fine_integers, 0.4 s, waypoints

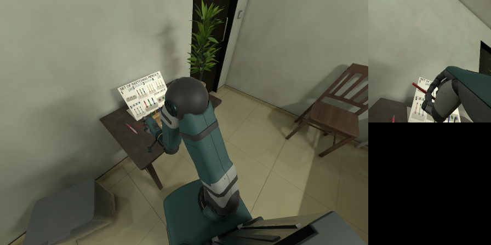R 525 221 186, 66 51 -55, 66 -5 75, 0, tips 18 38 106, 19 53 107, 7 45 65. Base. Camera 14 148 728, 62 -21 -75, -32 -95 0
52492,22078,18597,16393,20093,13634,0,1815,3753,10585,1898,5297,10749,687,4453,6463,0,0,0

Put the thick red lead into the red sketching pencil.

52541,22361,18243,16897,18383,18450,16,1844,3941,10516,1896,5065,10614,687,4455,6454,-2,0,-2
